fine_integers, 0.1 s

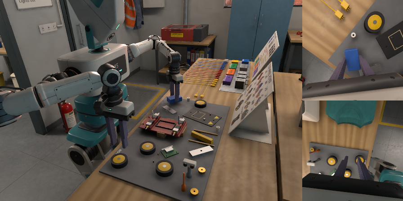R 340 -295 177, 0 0 -100, -100 0 0, 37. L 316 348 50, 0 1 -100, 75 -66 0, 49. Base. Camera 732 -789 658, -41 79 -46, 90 43 -5
33980,-29451,17667,-22186,22208,-10,3732,31629,34811,5021,-28568,-12911,-54,4935,0,0,0

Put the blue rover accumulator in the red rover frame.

34006,-29488,17636,-22183,22204,-30,3732,32428,30780,6371,-29155,-11229,-121,3935,5,-5,-2
